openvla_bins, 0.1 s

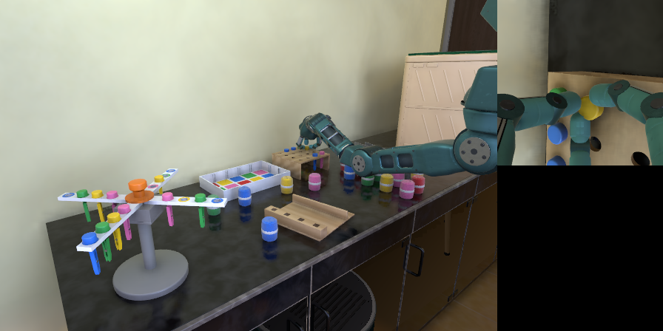R 259 -93 1427, 1 53 85, 5 84 -53, 13, tips 0 -8 147, 16 9 151, -16 9 151. Base. Camera 475, -4 -95 -32

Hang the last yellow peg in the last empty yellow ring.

128 126 128 128 128 128 1 128 128 128 128 128 128 128 128 128 128 128 128
